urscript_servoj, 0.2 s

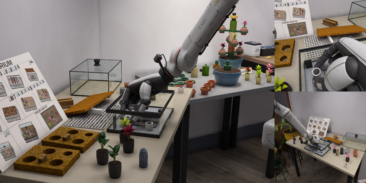R joints -14 36 111 104 25 -86, 643 296 47, -12 56 -82, 99 7 -9, 3, tips 20 46 176, 32 88 180, 8 52 100, -13 48 93, -28 48 86. Torso joints 514. Base. Camera -283 1081 526, 71 -63 -30, -66 -75 0
servoj([-0.2529, 0.6298, 1.9374, 1.8098, 0.4407, -1.5083])
rq_move(250)
set_thumb([0.020, 0.046, 0.176])
set_index([0.032, 0.088, 0.180])
set_middle([0.008, 0.052, 0.100])
set_ring([-0.013, 0.048, 0.093])
set_little([-0.028, 0.048, 0.086])
set_torso([0.514])
set_base([0.000, 0.000, 0.0000])

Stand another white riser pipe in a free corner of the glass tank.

servoj([-0.2512, 0.6300, 1.9355, 1.7990, 0.4426, -1.5021])
rq_move(254)
set_thumb([0.021, 0.049, 0.176])
set_index([0.031, 0.085, 0.179])
set_ring([-0.014, 0.048, 0.093])
set_little([-0.027, 0.049, 0.086])
